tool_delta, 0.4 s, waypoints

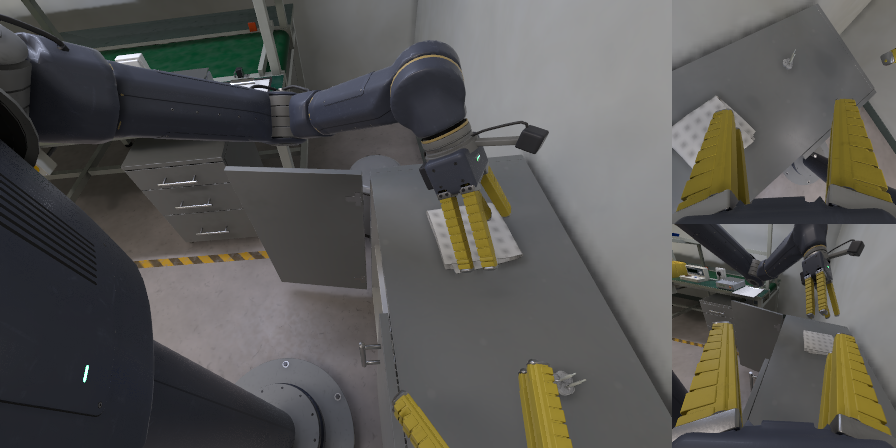R 99 377 67, -19 9 98, 98 -3 19, 110. L 187 411 259, 40 76 -51, -48 -30 -83, 110. Camera 1406, -8 80 60, 100 10 0

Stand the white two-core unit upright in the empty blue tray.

R500500500 L554534634505504532500
